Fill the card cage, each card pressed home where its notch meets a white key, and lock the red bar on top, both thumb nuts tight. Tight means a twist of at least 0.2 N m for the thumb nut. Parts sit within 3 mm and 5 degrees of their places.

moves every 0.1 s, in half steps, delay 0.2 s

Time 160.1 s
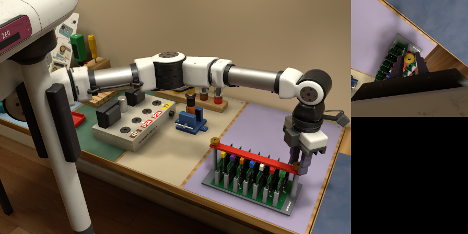C533 R568659430499600499548500412032e489608473

R500500500500372500500
R500500500500372500500
R500500500500372500500
R500500500500370500500
R500500500500378500468
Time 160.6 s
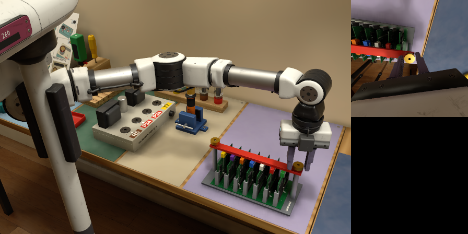C533 R568659430499600499600501505032e489608473

R500500500500420500500
hold
hold
R500500500500500500500
hold
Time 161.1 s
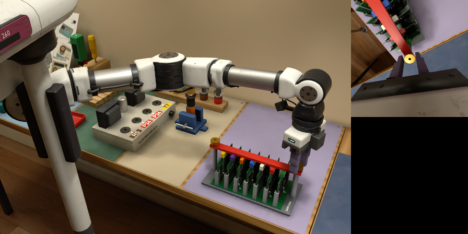C533 R568659430499600498573502568025e489608474

hold
hold
R499500498500550500500
R499500498500600500500
R499500498500628500500
R499500498500630500500
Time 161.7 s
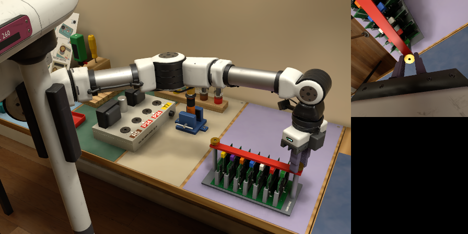C533 R568659430499600498591502542025e489608474

R499500498500630500500
R499500498500630500500
R499500498500630500500
R499500498500630500500
R499500498500630500500
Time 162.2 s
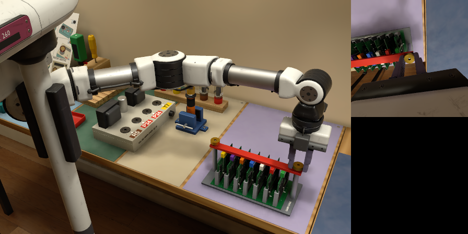C533 R568659430499600499570500428025e489607474

R499500498500630500500
R499500498500630500500
R499500498500630500500
R499500498500630500500e500506500
R499500498500630500500
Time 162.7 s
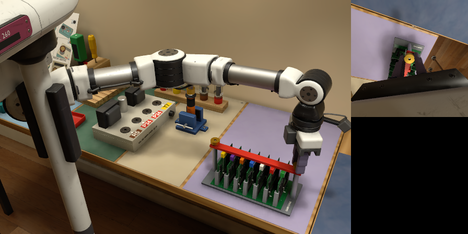C533 R568659430499600499477498403025e489606474

R499500498500630500500
R499500498500632500500
R499500498500632500500
R499500498500630500500
R499500498500630500500
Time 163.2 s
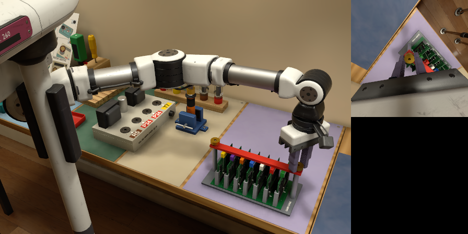C533 R568659430499600499402499479025e489606474

R499500498500630500500
R499500498500630500500
R499500498500630500500
R499500498500630500500
R499500498500630500500
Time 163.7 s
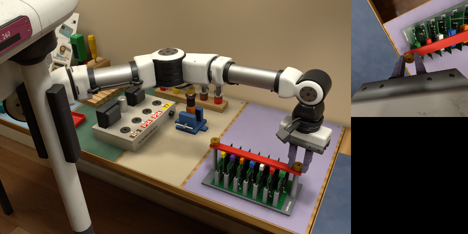C533 R568659430499600499438500578025e489605474

R499500498500630500500
R499500498500622500510
R499500498500582500507
hold
hold
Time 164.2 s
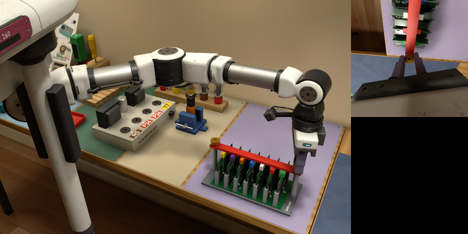C533 R568659430499600498532502595030e489605474

hold
hold
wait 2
R500500500500452500500
R500502500500402500500e500508500
R500500500500374500500
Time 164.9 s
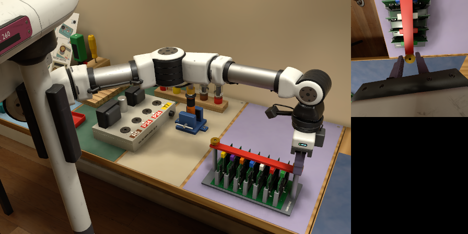C533 R568659430499600499534502594032e489605474

R500502500500370500500
R500498500500370500500
R500500500500370500500
R500500500500372500500
R500500500500372500500
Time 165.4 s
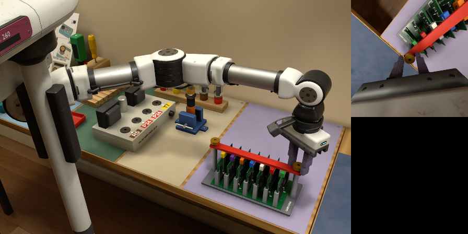C533 R568660430499600499433500574032e489606474

R500500500500372500500
R500500500500370500500
R500500500500370500500e500508500
R500500500500372500500
R500500500499372498500
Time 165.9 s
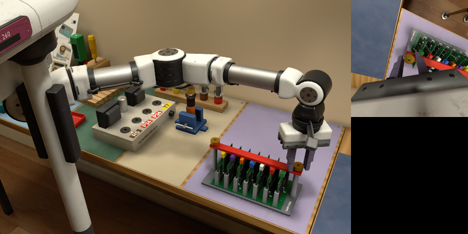C533 R568660430499600499404498471032e489606473

R500502500500370500500
R501500502500370500500
R500500500500372500500
R500500500502372499500
R500500500500370500500
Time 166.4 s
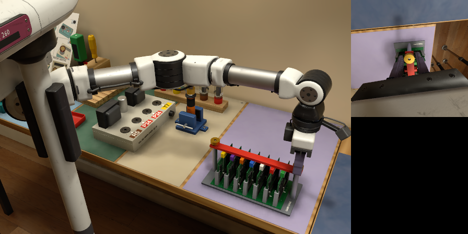C533 R568660430499600499484498401032e489607474

R500500500500370500500
R500500500500372500500
R500500500500372500500
R500500500500372500500
R500500500500370500500e499508503
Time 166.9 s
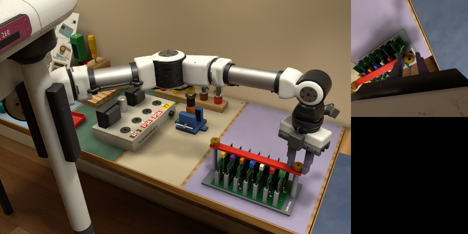C533 R568660430499600499582500442032e489607474

R500500500500370500500
R500500500500372500500
R500498500500380500468
R499500498500420500500
hold
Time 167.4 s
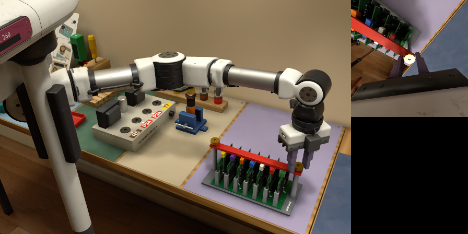C533 R568660430499600498588501548032e489608474

hold
hold
hold
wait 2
R497500499501550502500
R497500499501600502500
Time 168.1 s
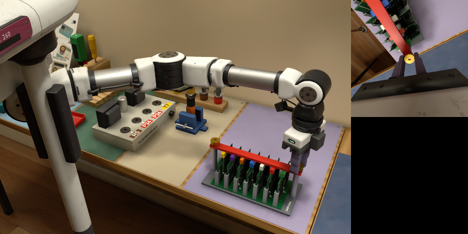C533 R568660430499600499573501568025e489608474

R497500499501628502500
R499500498500630500500
R499500498500630500500
R500500500500630500500
R500500500500630500500
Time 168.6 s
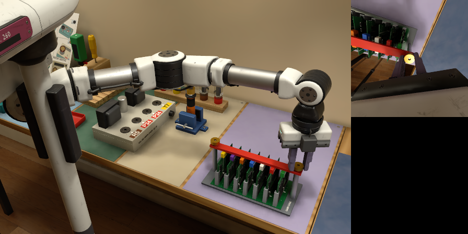C533 R568660430499600499597500477025e489607474

R500500500500630500500e502504499
R500500500500630500500
R500500500500630500500
R500500500500630500500
R500500500500628500500
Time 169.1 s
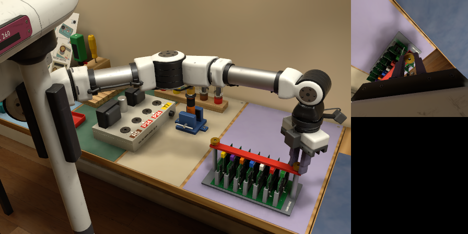C533 R568660430499600498521499402025e489607474

R499500498500628500500
R499500498500630500500
R499500498500630500500
R499500498500630500500
R499500498500630500500
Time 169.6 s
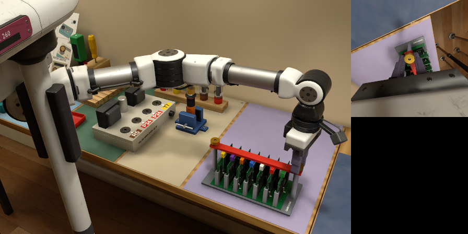C533 R568660430499600498421498439025e489606474

R499500498500630500500
R499500498500628500500
R499500498500628500500
R499500498500630500500
R499500498500630500500e500508500
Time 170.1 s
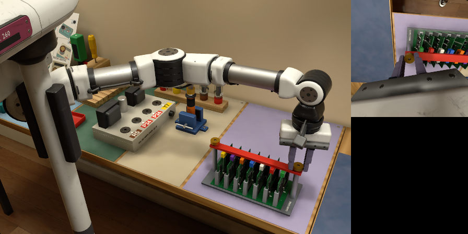C533 R568660430499600499410499544025e489605474

R499500498500630500500
R499500498500628500500
R499500498500628500500
R499500498500622500510
R497500499500580500507
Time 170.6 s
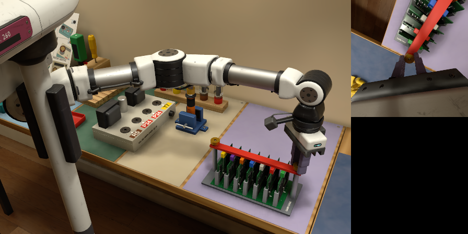C533 R568660430499600499500501600025e489606474

R497500499500534500500
hold
R500500500
hold
hold
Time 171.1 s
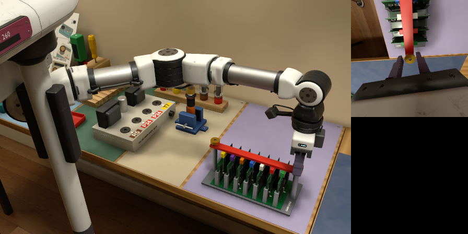C533 R568660430499600499536501593032e489606474

hold
R500500500500454500500
R500500500500408500500
R500498500500382500500
R500498500500382500500
R500500500500380500500
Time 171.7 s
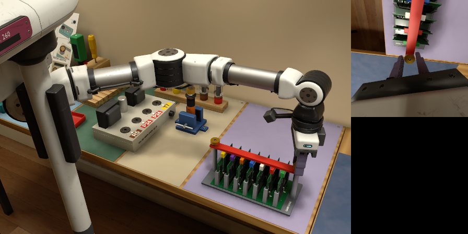C533 R568660430499600499496501600032e489606474

R500500500500380500500
R500500500500380500500
R500500500500382500500
R500500500500382500500e500510500
R500500500500382500500
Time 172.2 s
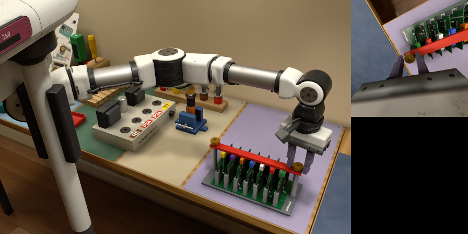C533 R568660430499600499412499548032e489605473

R500502500500380500500
R500502500500380500500
R500500500500380500500
R500500500500382500500
R500500500502382499500
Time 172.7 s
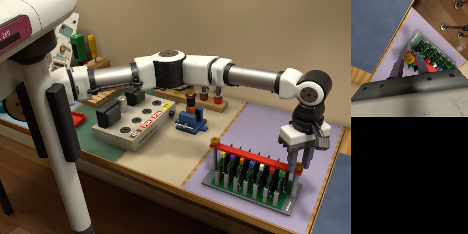C533 R568660430498600499420498440032e489607473

R500500500502388499468
R500500500500426500500
hold
R500500500500494500500
hold
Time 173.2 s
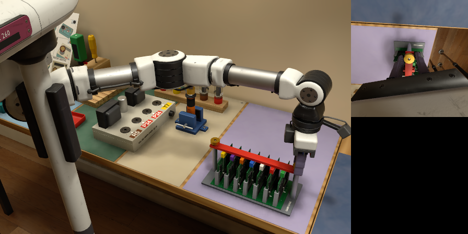C533 R568660430499600499480498402032e489607473

hold
hold
hold
R499500498500544500500
R499500498500586500500
R499500498500610500500
